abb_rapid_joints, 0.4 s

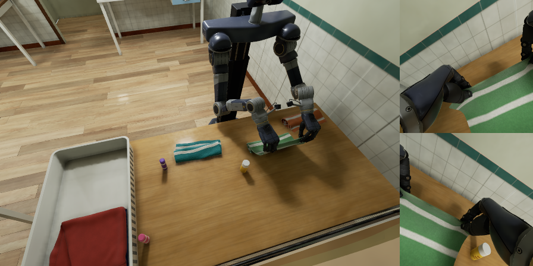R joints 4 37 -18 94 7 -76 18, 616 -96 963, 26 18 -95, 96 3 27, 0, tips 15 40 125, 23 51 126, 6 54 127, -12 47 122, -28 49 109. L joints 21 45 -49 95 12 -76 41, 609 81 962, 26 -17 -95, -96 -4 -26, 0, tips 14 -38 125, 21 -52 126, 2 -52 126, -13 -47 122, -28 -49 110. Torso joints 555. Base. Camera 976 -564 1733, -58 15 -80, 27 96 -1
T_ROB_R: MoveAbsJ [3.9,36.9,-17.6,94.2,7.3,-75.9,17.8], vmax, fine, tool0;
T_ROB_R: g_MoveTo 0.0;
T_ROB_R: Set_thumb [14.5,40.1,125.1];
T_ROB_R: Set_index [22.8,51.0,125.9];
T_ROB_R: Set_middle [6.0,53.7,127.4];
T_ROB_R: Set_ring [-12.5,47.1,121.9];
T_ROB_R: Set_little [-27.6,49.1,109.2];
T_ROB_L: MoveAbsJ [21.0,45.4,-48.7,95.1,12.3,-75.6,40.7], vmax, fine, tool0;
T_ROB_L: g_MoveTo 0.0;
T_ROB_L: Set_thumb [14.3,-37.7,125.5];
T_ROB_L: Set_index [20.7,-51.9,126.1];
T_ROB_L: Set_middle [2.0,-51.8,126.0];
T_ROB_L: Set_ring [-12.7,-47.1,121.6];
T_ROB_L: Set_little [-27.9,-48.8,109.6];
Set_torso [555.0];
Set_base [0.0,0.0,0.0];

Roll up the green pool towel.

T_ROB_R: MoveAbsJ [3.9,37.0,-17.6,93.8,7.5,-75.7,17.6], vmax, fine, tool0;
T_ROB_R: g_MoveTo 0.2;
T_ROB_R: Set_thumb [19.0,74.4,108.1];
T_ROB_R: Set_index [18.6,31.5,116.7];
T_ROB_R: Set_middle [5.2,39.9,120.8];
T_ROB_R: Set_ring [-12.4,47.2,121.8];
T_ROB_R: Set_little [-27.6,49.8,109.2];
T_ROB_L: MoveAbsJ [20.7,45.8,-48.6,94.5,12.7,-75.9,40.6], vmax, fine, tool0;
T_ROB_L: Set_thumb [18.9,-73.8,108.0];
T_ROB_L: Set_index [19.2,-30.9,116.6];
T_ROB_L: Set_middle [4.4,-41.4,120.6];
T_ROB_L: Set_ring [-12.6,-47.5,121.6];
T_ROB_L: Set_little [-27.9,-48.7,109.5];
Set_base [-0.1,0.0,0.0];
